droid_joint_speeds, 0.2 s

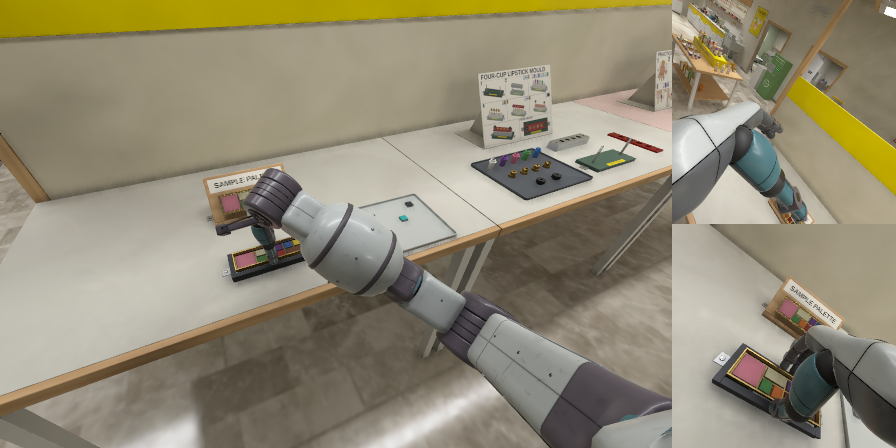R joints 65 24 -39 108 18 -94 40, 761 -81 44, 1 -4 -100, 100 1 1, 55, tips 22 19 153, 30 94 154, 6 95 154. L joints 125 43 -56 135 48 -115 149, 621 100 580, 76 -48 -44, -53 -85 0, 119, tips 21 14 152, 30 -130 154, 6 -130 154. Torso joints 449. Head -23 40. Camera 210 -33 565, 70 -30 -65, -39 -92 0

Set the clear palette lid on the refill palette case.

[-0.02, 0.00, -0.01, -0.01, -0.02, 0.02, 0.00, 0.66, 0.000, 0.000, 0.000, 0.000, 0.000, 0.000, 0.000, 0.000, 0.000, 0.00, 0.00, 0.00, 0.00, 0.00, 0.00, 0.00, 0.00, 0.000, 0.000, 0.000, 0.000, 0.000, 0.000, 0.000, 0.000, 0.000, 0.000, 0.00, 0.00]
